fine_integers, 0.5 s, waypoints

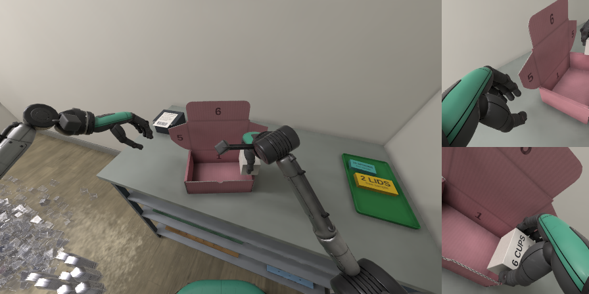R 462 -82 141, 11 0 -99, 99 5 11, 67, tips 15 3 124, 21 86 125, 4 85 125, -13 86 122, -28 90 109. L 493 247 190, 4 -42 -91, -84 47 -26, 28, tips 15 -25 125, 21 -68 125, 4 -69 126, -12 -69 122, -27 -71 109. Base. Head 0 40. Camera 117 1 533, 71 0 -70, 1 -100 0
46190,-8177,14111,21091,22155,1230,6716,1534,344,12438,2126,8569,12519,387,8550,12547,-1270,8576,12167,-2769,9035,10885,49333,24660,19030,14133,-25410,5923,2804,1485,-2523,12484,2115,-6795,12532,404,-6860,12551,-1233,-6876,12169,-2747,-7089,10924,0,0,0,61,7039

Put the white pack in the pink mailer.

47469,4404,13805,21102,22153,1265,5252,1441,1543,12438,2116,7898,12509,393,8127,12511,-1264,8504,12166,-2767,9047,10895,49297,24653,19069,14131,-25411,5931,2847,1486,-2527,12488,2086,-6773,12539,406,-6888,12550,-1230,-6883,12166,-2723,-7035,10898,0,-1,0,90,7041
